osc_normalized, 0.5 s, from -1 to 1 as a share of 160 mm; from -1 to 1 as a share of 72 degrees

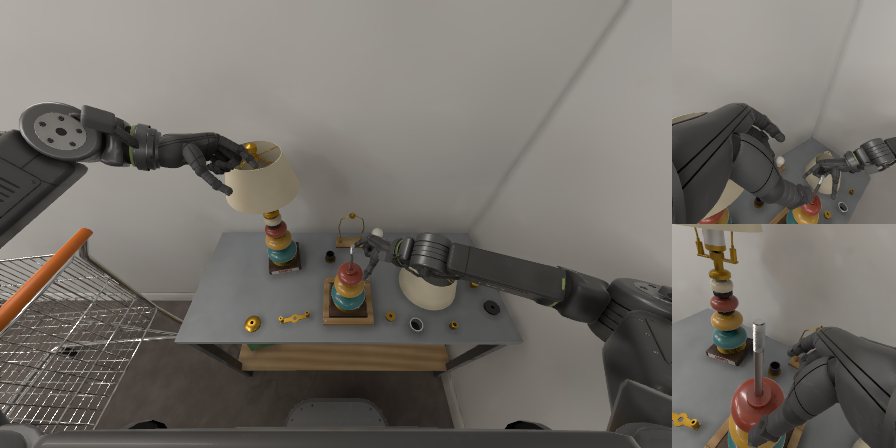R 458 -64 251, -9 53 -84, 99 17 0, 61, tips 13 -10 103, 13 90 103, 5 37 62, -8 34 55, -18 33 50. L 449 164 528, -27 -75 -61, -91 40 -8, 39, tips 13 -4 105, 12 -74 105, 6 -36 62, -8 -34 55, -18 -33 50. Base. Head 0 48. Camera 132 1 756, 67 0 -74, 0 -100 0

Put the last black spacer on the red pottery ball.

[-0.052, -0.406, -0.180, 0.006, -0.016, -0.105, -0.06, 0.000, 0.077, 0.007, -0.001, -0.073, 0.013, 0.000, 0.000, 0.000, 0.000, 0.000, 0.000, 0.000, 0.000, 0.000, 0.002, 0.003, -0.001, 0.000, 0.000, 0.000, 0.03, 0.000, 0.000, 0.000, 0.000, 0.000, 0.000, 0.000, 0.000, 0.000, 0.000, 0.000, 0.000, 0.000, 0.000, 0.000, 0.000, 0.000, 0.000, 0.000, 0.000]
